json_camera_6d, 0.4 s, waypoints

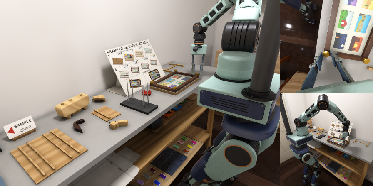R 387 -146 1260, 6 91 41, -96 -6 27, 33. Base. Camera 477, -6 -91 -41
{"arm": {"position": [0.387, -0.146, 1.260], "rotation": [-0.270, 0.412, -0.870, -0.961, -0.056, 0.271], "gripper": 0.033}, "base": [0.000, 0.000, 0.000]}

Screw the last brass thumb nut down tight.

{"arm": {"position": [0.387, -0.146, 1.261], "rotation": [-0.422, 0.398, -0.814, -0.904, -0.122, 0.409], "gripper": 0.000}, "base": [0.000, 0.000, 0.000]}
